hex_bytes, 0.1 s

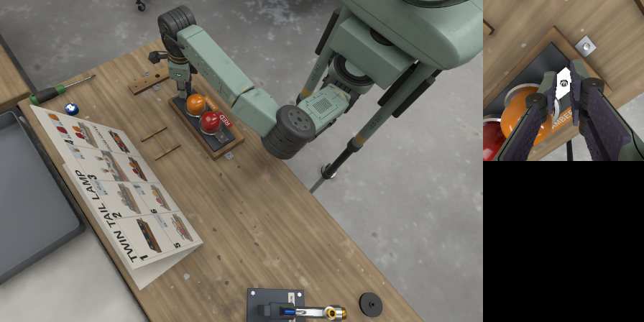R -89 779 591, 0 100 0, 9 0 100, 14. Camera 1714, 10 90 42, 99 -11 0

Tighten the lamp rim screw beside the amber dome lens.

7FF7EF8007FF80253CE26
